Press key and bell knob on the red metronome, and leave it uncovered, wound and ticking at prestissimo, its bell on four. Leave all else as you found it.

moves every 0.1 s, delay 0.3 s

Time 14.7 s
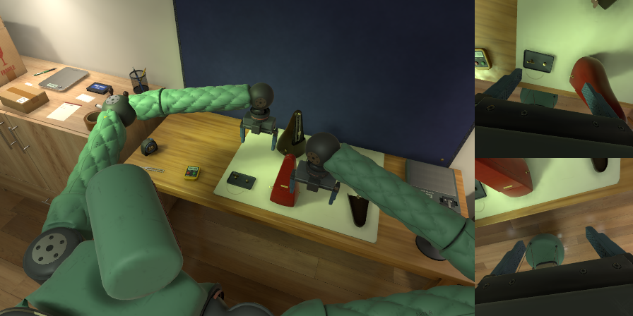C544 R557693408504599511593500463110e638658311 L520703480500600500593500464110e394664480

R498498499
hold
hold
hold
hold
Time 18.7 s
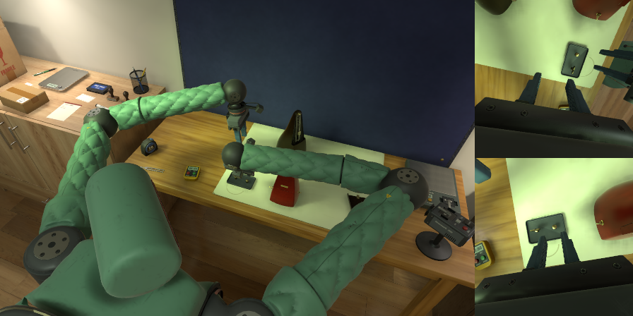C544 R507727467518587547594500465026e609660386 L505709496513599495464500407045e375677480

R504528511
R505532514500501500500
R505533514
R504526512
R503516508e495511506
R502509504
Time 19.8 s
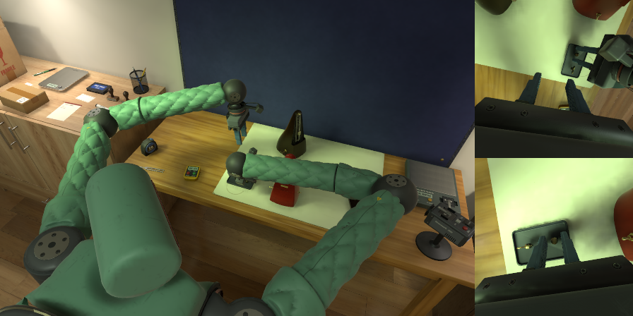C544 R511746475519587547593500463026e607670390 L505709496513599495464500407045e375677480

R500498498500500500474
hold
hold
hold
R500497499
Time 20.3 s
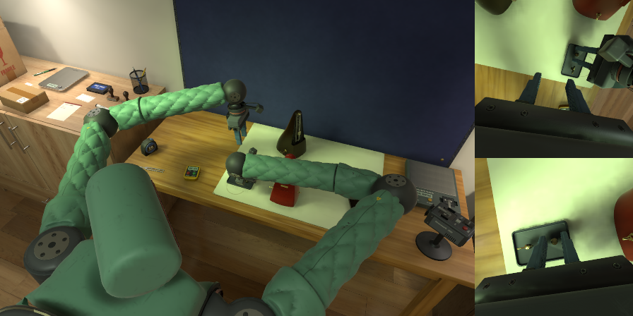C544 R511746475519587546593500463026e607670390 L505709496513599495464500407045e375677480

R501488496501501502500
R503478489501503504500
R509473473502506510500
R515475457503510517500e536506452
R520477447503513522500e543511437
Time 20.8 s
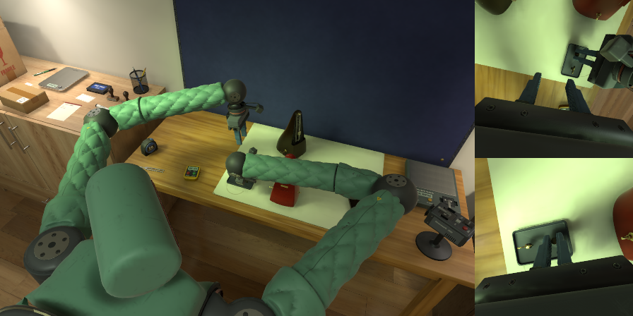C544 R511744475518587547593500463011e608670389 L505709496513599495464500407045e375677480

R521480445501513523500e540514432
R524483446500514524500e539517424
R528485452499514525500e534517418
R536492463497515526500e529519414 Le504503501
R545496471496516527500e525519410 L499500499
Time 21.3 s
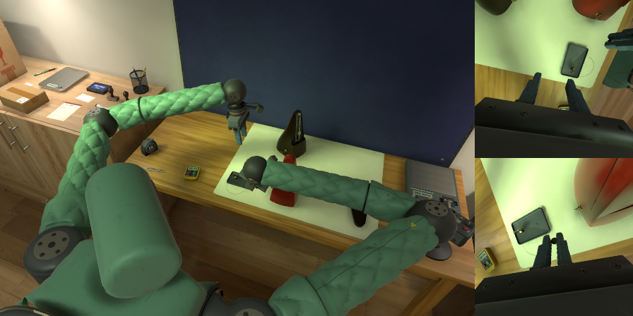C544 R518733454501588548581528448011e625672364 L505709495513599495464500407045e375677480

R550497477494516528500e516513414 L504500493499500497500
R553501477492516530500e511512413 L508510484497500493500
R551501482491516530500e504511427 L514515475496500489500
R550502489488516531500e500509445 L518518469495501486500
R543508503485516532500e499509473 L521521465494501484500
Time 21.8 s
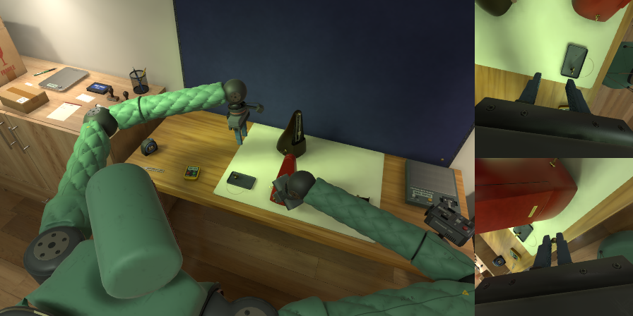C544 R539729436473584547543554428011e639679318 L506709494515599495465500407045e374677480

R540513517481516534500e500511497 L522523463493501483500
R531515525480514532500 L522523466493500484500
R528515526479513531500 L522527468493500484500
R517513524482510525500 L519526475494501485500
R507510521485507519500 L515523482495501487500
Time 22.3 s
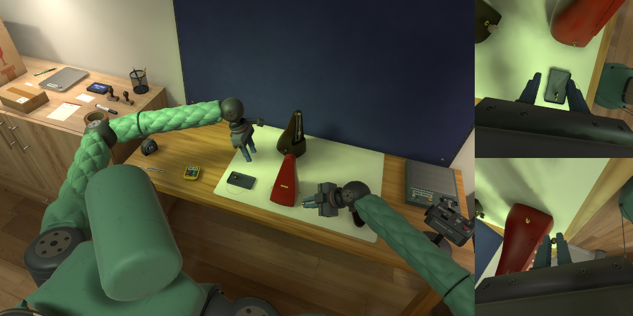C544 R563732434442570541490544411011e640684294 L516719479537592486464500407045e371692479

R498507517489504513500 L510518487497500490500
R494504513492502509500 L506512492498500493500
R494502507496501505500 L503505496
L500501498499500499500
hold
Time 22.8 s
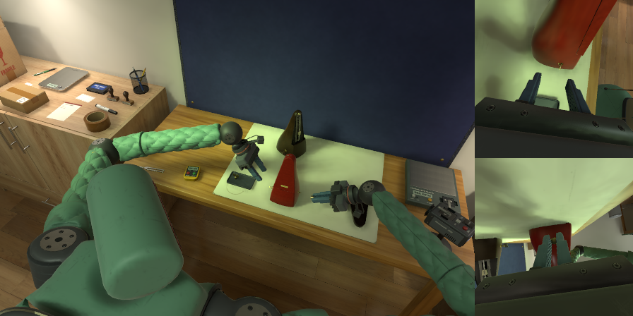C544 R572740446422553533464505407011e640691305 L525732467557579477463500407045e369711476

hold
hold
hold
R499498500
R498498500 L498499500
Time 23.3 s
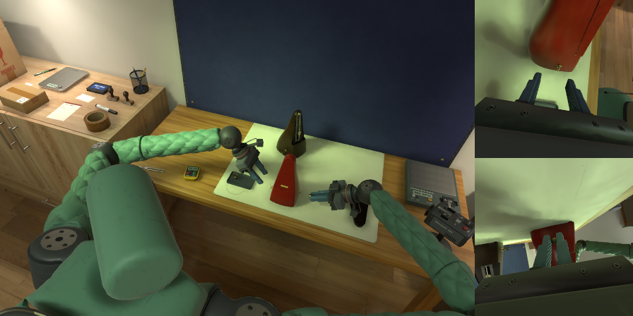C544 R571740448419550532463500407011e640692308 L526734466560576476463500407045e369713475

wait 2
L499498500
hold
R498498500 L501500499
R495498502 L505504497
R491498503 L509508495
R488498505e499501514 L514512493500499499500
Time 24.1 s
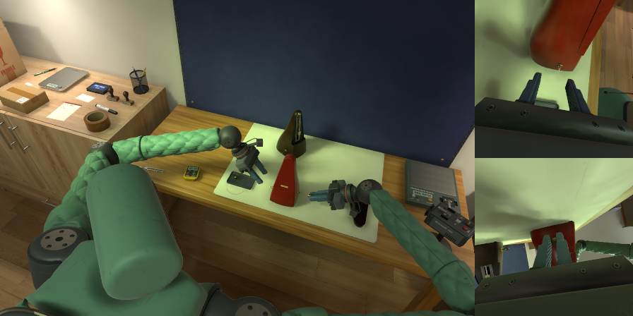C544 R570740448419550532464500407011e640692308 L526734467560577476463500407045e369713475

R488498505e499500514 L516512492
R489498504 L514508493
R492499502 L509503495501500500500
R494499501
R494499501
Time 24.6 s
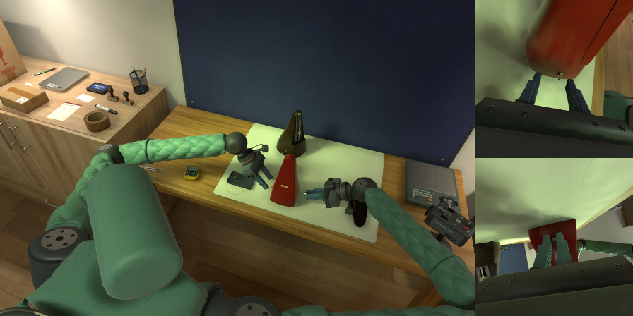C544 R566740450419550532464500407011e640691311 L533740464560576476464500407045e374716475

R493499502
R493498502
R492499502
R492499502
R491499502
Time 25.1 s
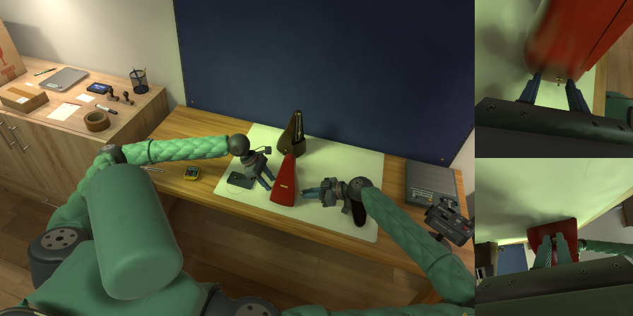C544 R563740451419550532464500407011e639692313 L534740463560576477464501407045e376717475

R489499503
R488499503 L501499498
R487499503
hold
hold
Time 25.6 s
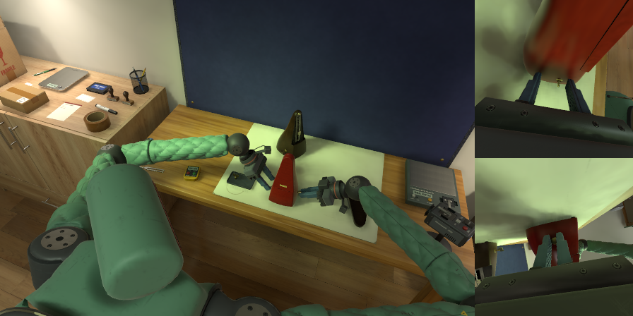C544 R561740452420551532463500407011e639692314 L534740463560577477464501407045e376716475

hold
R495499500 L501500498
R499499498 L498500499
R502499497 L495500500
R504499496 L493499501e497500500
R505499496 L493498502
R505499496 L493498502
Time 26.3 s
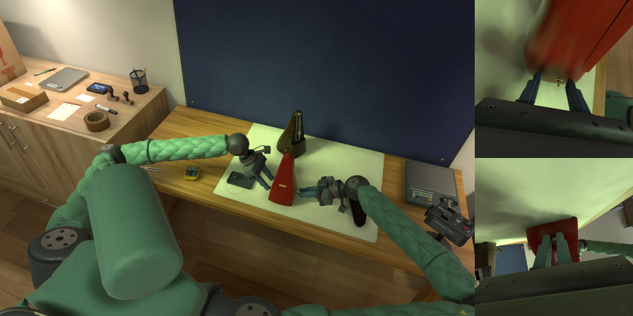C544 R561740452420550532463500407011e639692314 L533740464560577477464501407045e375716475

R505499496 L494498501
R503499497 L494498501
hold
hold
hold
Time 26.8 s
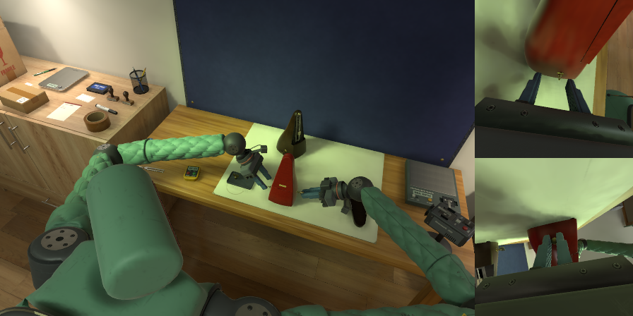C544 R564740451420550532463500407011e639693312 L530740465560576477464501407045e372716475

R499498499500500500500
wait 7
R499498499500500500540 L499499499500500500479
R499498499500500500540
R499498500500500500540
R499498500500500500540
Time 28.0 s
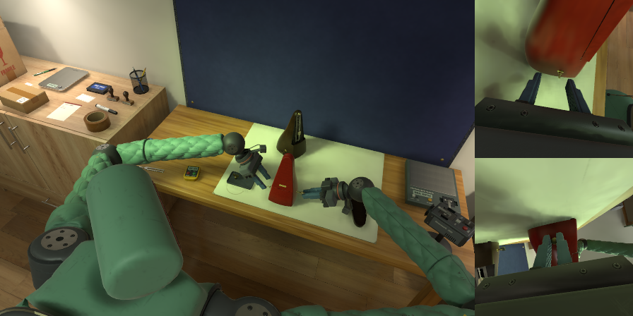C544 R564740451420550532463500407011e639693312 L530740465560576477464501407045e371716475

R499499500500500500540
R499499499500500500534
hold
hold
R501496499500499499500 L498496500
